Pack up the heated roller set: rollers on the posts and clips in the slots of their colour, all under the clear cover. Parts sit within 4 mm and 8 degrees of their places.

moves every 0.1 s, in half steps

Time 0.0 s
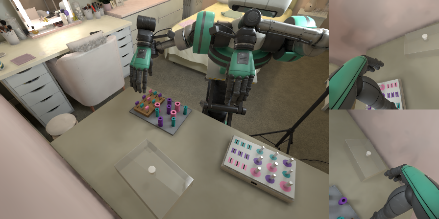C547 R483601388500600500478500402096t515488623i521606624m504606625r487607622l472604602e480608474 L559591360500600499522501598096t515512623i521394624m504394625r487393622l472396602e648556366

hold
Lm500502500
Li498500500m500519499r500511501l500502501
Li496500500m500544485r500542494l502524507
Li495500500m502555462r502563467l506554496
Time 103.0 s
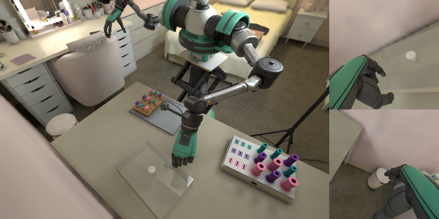C547 R424601520500600500423499436096t515488623i521606624m504606625r487607622l472604602e474608590 L512639320500600499537501593025t515481624i515425626m506456574r490460566l478461559e600589382

B500500484
hold
hold
hold
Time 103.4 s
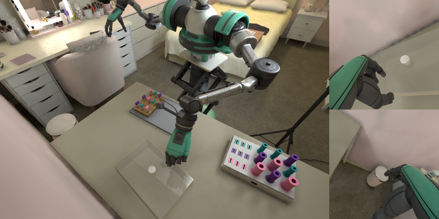C547 R425601522499600500422500437096t515488623i521606624m504606625r487607622l472604602e476608592 L509639320500600499539501592025t515481624i515425626m506456574r490460566l478461559e596589381

hold
L499498504t500499500i500501500
L490500524499502498500t500498500i500503500
L481500547499504496500t501493499i501508499m500500499r500500499l501500499
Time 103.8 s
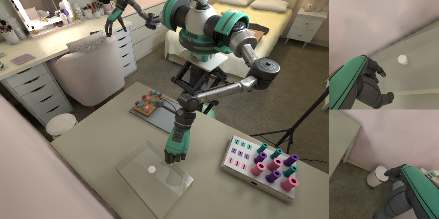C547 R425601522499600500422500437096t515488623i521606624m504606625r487607622l472604602e476608592 L508639324500600499540501592023t515480624i515427626m506456574r490460566l478461559e596589381

L471500571496504495500t500498500i500502500m500500501r500500501l501500500
L465498587496504493500t500493499i500506499m500500499r500500499
L461498595498506492500t499501500i499498500m500500501r500500501l500500501
L460500597498508492500t500502500
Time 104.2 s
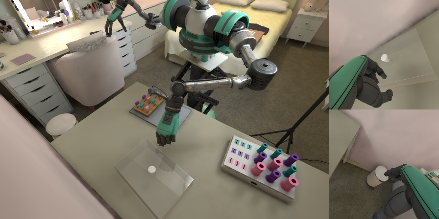C547 R425601522499600500422500437096t515488623i521606624m504606625r487607622l472604602e476608592 L500639342505600496543501590017t515476624i515430625m506457574r490460566l479461559e594590381

L462500597498506492500e470502498
L461500595498506492500e462498499
L461498595496506493500
L461498595496506493500
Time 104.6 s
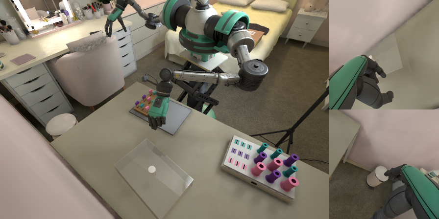C547 R425601522499600500422500437096t515488623i521606624m504606625r487607622l472604602e476608592 L492639363510599493547502588021t515478624i515428625m506457574r490460566l479461560e586591381

L461500595498506492500
L461500595498506492500
L461500595498506492500e434504511
L461500595498506492500e429500515
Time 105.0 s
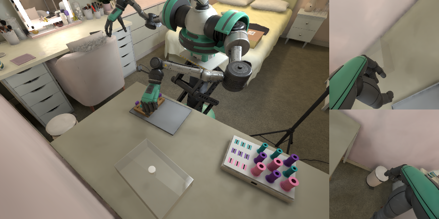C547 R425601522499600500422500437096t515488623i521606624m504606625r487607622l472604602e476608592 L484639384515598490551501586021t515478624i515428625m506457574r490460566l479461560e573593383

L462498597496506493500
L463500594496506493500
L466512583498506494500
L472526567498506494500
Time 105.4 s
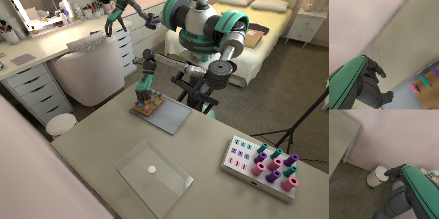C547 R424601522499600500422500437096t515488623i521606624m504606625r487607622l472604602e476608592 L477640401519597487555500584021t515478624i515428625m506457574r490460566l479461560e558595388

L483536542
L493540519e486512510
L500528506
hold
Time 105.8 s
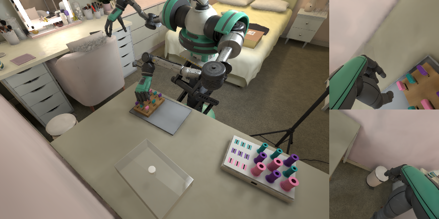C547 R424601522499600500422500437096t515488623i521606624m504606625r487607622l472604602e476608592 L475648407520597486556500583021t515478624i515428625m506457574r490460566l479461560e553598391

L500500500
hold
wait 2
L498518501
L499536502500502500500
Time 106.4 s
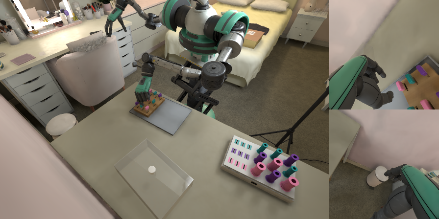C547 R425601522499600500422500437096t515488623i521606624m504606625r487607622l472604602e476608592 L475649407520597486556500583021t515478624i515428625m506457574r490460566l479461560e553598391

L499542502
L499540502
L499536502
L500530500
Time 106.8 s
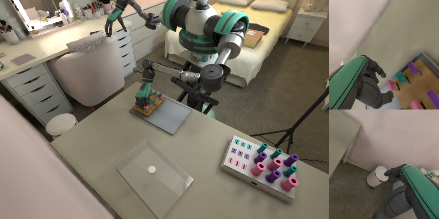C547 R424601522499600500422500437096t515488623i521606624m504606625r487607622l472604602e476608592 L474658408520597486556500583021t515478624i515428625m506457574r490460566l479461560e553602393

L500516500
hold
hold
hold
L500500500t500496500i500504500
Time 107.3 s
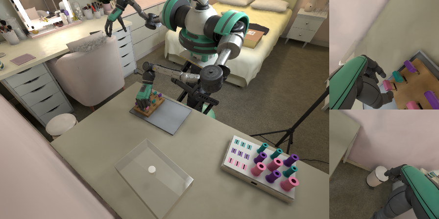C547 R425601522499600500422500437096t515488623i521606624m504606625r487607622l472604602e476608592 L474660408520597486557500582021t515478624i515428625m506457574r490460566l479461560e553603393

hold
Lt500496500i500504500
Lt500497500i500504500
Lt500497500i500504500
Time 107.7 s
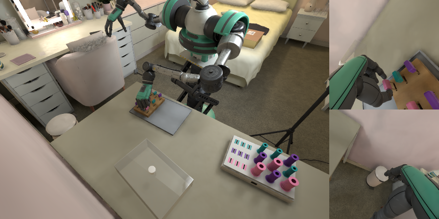C547 R425601522499600500422500437096t515488623i521606624m504606625r487607622l472604602e476608592 L474660408520597486557500582014t515474624i515433625m506457574r490460566l479461560e553603393

Li500504500
Lt500497500i500505500
Lt500501500i500501500
Lt500495499i501506498m500500499r500500499l500500499
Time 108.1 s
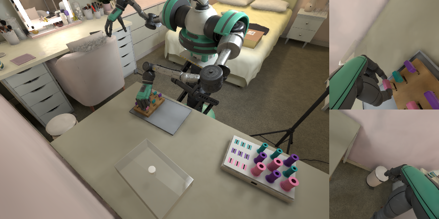C547 R425601522499600500422500437096t515488623i521606624m504606625r487607622l472604602e476608592 L474660408520597486557500582012t515473624i515435626m506457574r490460566l479461560e553603393

Lt501489497i502510496m500500497r500500497l501500497
Lt501485496i502512496
Lm500500497r500500497l501499497
L500486500m500500497r500500497l501499497
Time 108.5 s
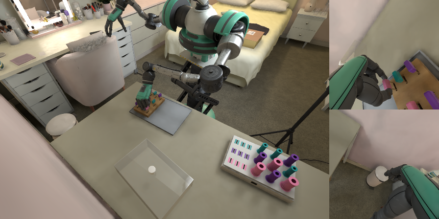C547 R425601522499600500422500437096t515488623i521606624m504606625r487607622l472604602e476608592 L474660408520597486557500582010t515472624i516437625m506456571r490460563l479461557e553603393

L500464500i501512497m500500497e498480494
L510450493m500500497r500500497l500500498
L527448479m500500497l500500498
L553462459m500500497r500499497l500500498
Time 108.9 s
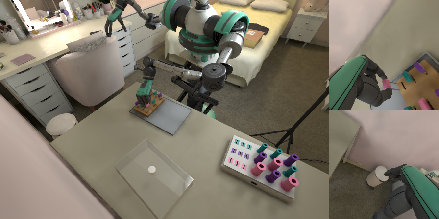C547 R424601522500600500422500437096t515488623i521606624m504606625r487607622l472604602e476608592 L477651406520597486557500582010t515471624i515437625m506456567r490460560l479460554e556599390

L573478443501498502500
L587490435502498501500m500500497r500499498l500499498e599482462
L591494434e607478468
L589494434502498499500e609480480
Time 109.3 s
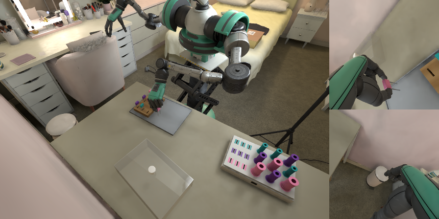C547 R425601522500600500422500437096t515488623i521606624m504606625r487607622l472604602e476608592 L492648394519597487556500583010t515471624i515437625m506456565r490459558l479460552e577595382

L588494432m500499499r500499499l500499499e612480490
L588494432501498502500e612476498
L589496434e609472508
L588494432502498499500r499499499
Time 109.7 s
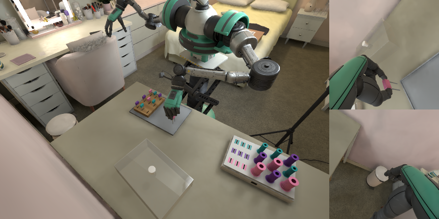C547 R425601522500600500422500437096t515488623i521606624m504606625r487607622l472604602e476608592 L513647378518598488555500583010t515471624i515437625m506455563r490458556l478459551e601590382

L588492432502498499500
L589494434
L588494432501498502500
L590496432
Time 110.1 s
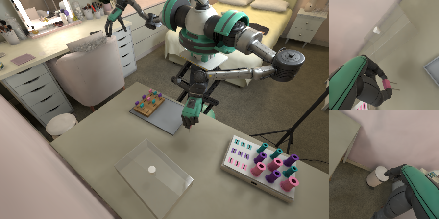C547 R425601522500600500422500437096t515488623i521606624m504606625r487607622l472604602e476608592 L533646363518598489554500584010t515471624i515437625m506455563r490457556l478458550e623584389

L591494434501498502500
L588494432501498502500
L588494432
L588494432501498502500
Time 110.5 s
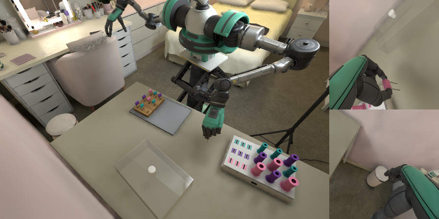C547 R425601522500600500422500437096t515488623i521606624m504606625r487607622l472604602e476608592 L552645348517598489553500585010t515471624i515437625m506455563r490457556l478458550e637577399

L589494434e539486541
L589494434501498502500e529492533
L588494432501498502500e526490530
L587496435e517490522
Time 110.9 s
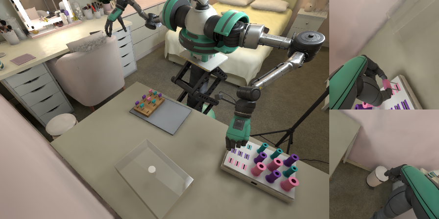C547 R425601522499600500422500437096t515488623i521606624m504606625r487607622l472604602e476608592 L572644333516598490552500585010t515471624i515437625m506455563r490457556l478458550e644574407

L582500438500498500500e510494514
L565510452
L537526470
L516530489500500500500
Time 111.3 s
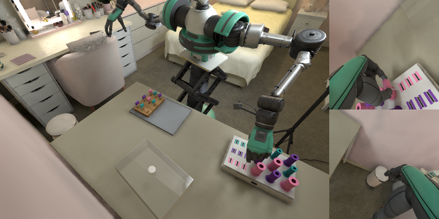C547 R425601522499600500422500437096t515488623i521606624m504606625r487607622l472604602e476608592 L585646323515598491551500586010t515471624i515437625m506455563r490457556l478458550e645574408

L505518496
L502506499
hold
hold
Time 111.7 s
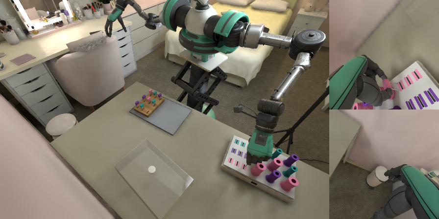C547 R425601522499600500422500437096t515488623i521606624m504606625r487607622l472604602e476608592 L586649322516598491551500586010t515471624i515437625m506455563r490457556l478458550e645574407

hold
L498500501492502500500
L497502503485502500500
L497502505483502499500
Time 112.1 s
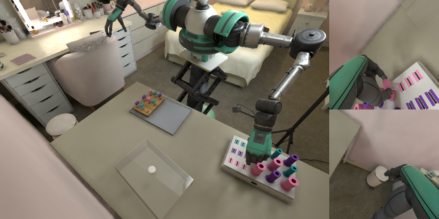C547 R425601522499600500422500437096t515488623i521606624m504606625r487607622l472604602e476608592 L586649322515597484552506585010t515471624i515437625m506455563r490457556l478458550e646573408

L495502504485504498500
hold
hold
hold
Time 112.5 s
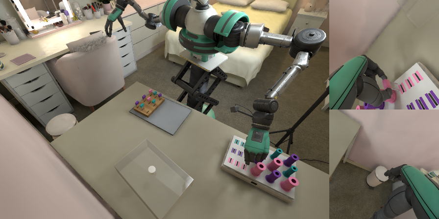C547 R425601522499600500422500437096t515488623i521606624m504606625r487607622l472604602e476608592 L585649323516596478554510584010t515471624i515437625m506455563r490457556l478458550e646573409

L501502502509496503500
L501506502517492508500
L500508500512494507500
L499510496
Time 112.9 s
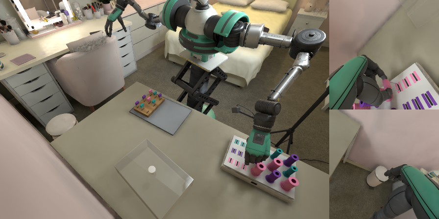C547 R425601522499600500422500437096t515488623i521606624m504606625r487607622l472604602e476608592 L585651323513598487550505586010t515471624i515437625m506455563r490457556l478458550e646573408

L503510495
L505510494
L505510494
L503510497
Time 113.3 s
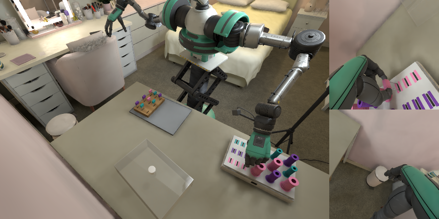C547 R425601522499600500422500437096t515488623i521606624m504606625r487607622l472604602e476608592 L586653322513598487550505586010t515471624i515437625m506455563r490457556l478458550e645574407

hold
hold
hold
L499512502
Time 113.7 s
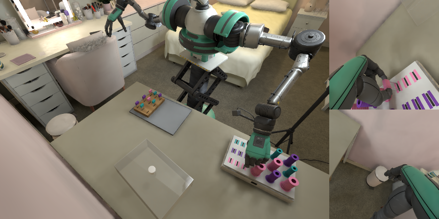C547 R425601522499600500422500437096t515488623i521606624m504606625r487607622l472604602e476608592 L586654322513598487550505586010t515471624i515437625m506455563r490457556l478458550e645574407

L499522502
L498524501
L500520500
L500512500
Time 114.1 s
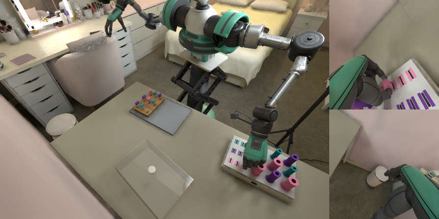C547 R425601522499600500422500437096t515488623i521606624m504606625r487607622l472604602e476608592 L585659322513598487550505586010t515471624i515437625m506455563r490457556l478458550e644575405

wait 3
Lt501491498i501509497
Lt500497499i500503499
L500500500t500501500i500499500
L500496500t500501500i500499500
L501476502t500502500i500498500
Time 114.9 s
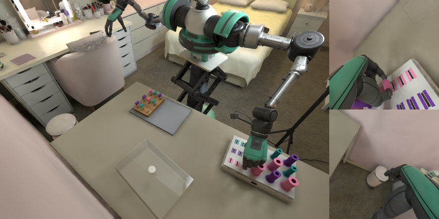C547 R425601522499600500422500437096t515488623i521606624m504606625r487607622l472604602e476608592 L585658322513598487550505586013t515473624i515435625m506455563r490457556l478458550e643575405

L493456506t500502500i500498500
L474456524499502498500t500505500i500494500m500500502r500501501l500501501
L453468545m500501506r500501502l501503503e507502508
L437482560m500500506r500502506l500501504e503508503
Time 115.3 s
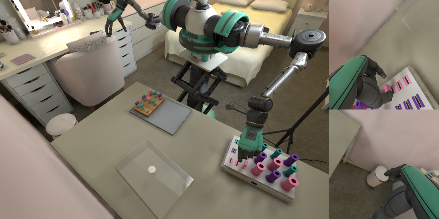C547 R425601522499600500422500437096t515488623i521606624m504606625r487607622l472604602e476608592 L578650329513598486551505586020t515478624i515429625m506456567r490458558l478460552e645574408

L427494570501502498500m500500506r500501504l501501503
L420500576m500500505l501500506
L420500576m500501504r501502503
L420500576501502498500m500500503
